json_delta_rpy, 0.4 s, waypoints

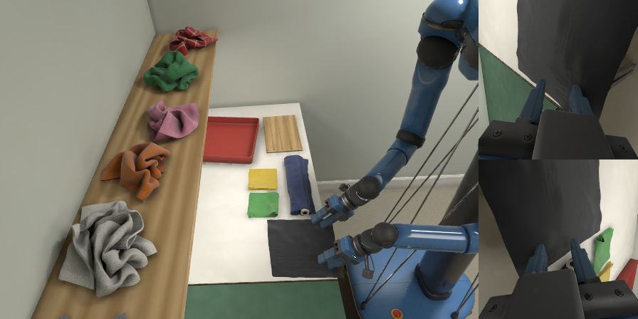R 440 18 791, 70 5 -71, 72 0 70, 39. L 441 183 791, 70 -5 -71, -71 0 -70, 40. Base. Camera 643 807 1855, 6 -73 -68, -100 -1 -8

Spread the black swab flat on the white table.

{"right": {"position": {"x": -4.6, "y": -0.9, "z": 11.9}, "rotation": {"roll": 0.0, "pitch": 0.4, "yaw": 0.0}, "grip": 0.43}, "left": {"position": {"x": -4.8, "y": 0.2, "z": 11.8}, "rotation": {"roll": -0.2, "pitch": 0.4, "yaw": 0.0}, "grip": 0.44}, "base": {"forward": -0.1, "left": 0.0, "turn_left": 0.0}}
